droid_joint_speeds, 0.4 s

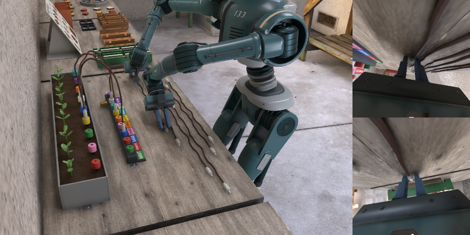R joints 86 56 -124 101 50 -91 -32, 406 -457 16, 1 -72 -70, 100 1 0, 19. L joints 83 -8 -122 73 87 -104 -5, 399 66 16, -1 71 -70, -100 -2 0, 19. Torso joints 421. Base. Camera 729 1196 744, -27 -82 -51, -95 31 0

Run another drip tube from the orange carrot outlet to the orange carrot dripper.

[0.00, 0.00, 0.00, -0.01, 0.01, 0.00, -0.01, 1.00, 0.00, 0.00, 0.00, 0.00, 0.00, 0.00, -0.01, 1.00, -0.001, 0.000, 0.000, 0.000]
